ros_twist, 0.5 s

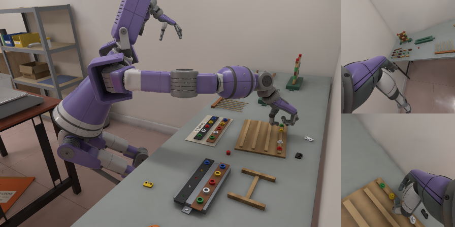R 726 -368 40, 0 0 -100, 97 -25 -1, 12, tips 17 28 107, 17 66 108, 6 43 74, -10 40 66. L 391 349 309, 0 0 -100, -100 0 0, 96, tips 15 12 123, 21 -106 124, 4 -106 125, -13 -107 122. Camera 202 -1178 541, 9 90 -43, 99 -13 -6

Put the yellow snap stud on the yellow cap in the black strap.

right_twist: {linear: {x: 0.006, y: 0.004, z: -0.006}, angular: {x: 0.00, y: 0.00, z: 0.00}}
right_gripper: {position: 0.012}
right_thumb: {thumb_x: 0.000, thumb_y: 0.000, thumb_z: 0.000}
right_index: {index_x: 0.000, index_y: 0.000, index_z: 0.000}
right_middle: {middle_x: 0.000, middle_y: 0.000, middle_z: 0.000}
right_ring: {ring_x: 0.000, ring_y: 0.000, ring_z: 0.000}
left_twist: {linear: {x: 0.000, y: 0.000, z: 0.000}, angular: {x: 0.00, y: 0.00, z: 0.00}}
left_gripper: {position: 0.096}
left_thumb: {thumb_x: 0.000, thumb_y: 0.000, thumb_z: 0.000}
left_index: {index_x: 0.000, index_y: 0.000, index_z: 0.000}
left_middle: {middle_x: 0.000, middle_y: 0.000, middle_z: 0.000}
left_ring: {ring_x: 0.000, ring_y: 0.000, ring_z: 0.000}
